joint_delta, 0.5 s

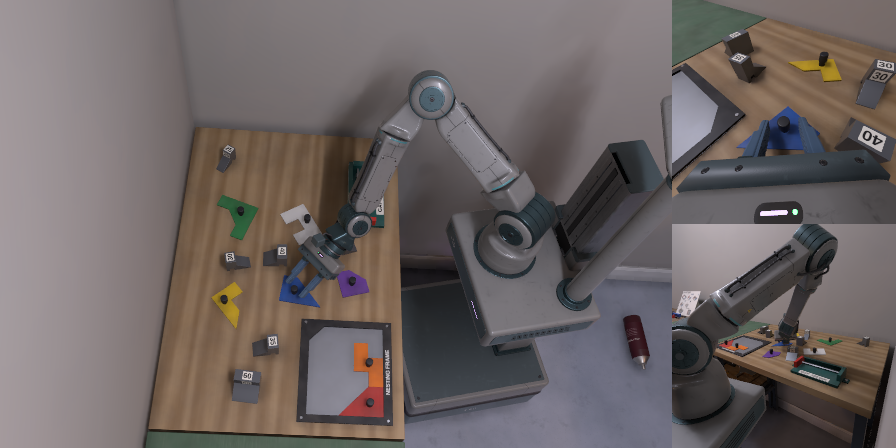R joints 53 53 49 125 -26 -19 145, 608 4 27, 69 42 -59, 52 -85 0, 41. Torso joints 525. Base. Camera 767 687 1581, -16 -47 -87, -98 19 8

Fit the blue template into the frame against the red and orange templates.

R470502481484508494507493 T499 B500500500
